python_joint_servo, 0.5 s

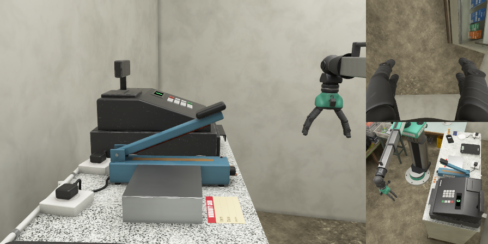R joints -19 187 248 0 -90 -71, 916 297 53, 0 0 -100, 0 100 0, 126, tips 18 -74 147, 18 74 147, -18 74 147, -18 -74 147. Torso joints 889. Camera -371 545 333, 95 22 -20, 23 -97 1
arm.servo_j([-0.330, 0.187, 0.248, 0.000, -1.571, -1.241])
arm.gripper.move(0.126)
arm.move_thumb(0.018, -0.074, 0.147)
arm.move_index(0.018, 0.074, 0.147)
arm.move_middle(-0.018, 0.074, 0.147)
arm.move_ring(-0.018, -0.074, 0.147)
torso.move(0.889)

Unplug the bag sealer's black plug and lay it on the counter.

torso.move(0.933)
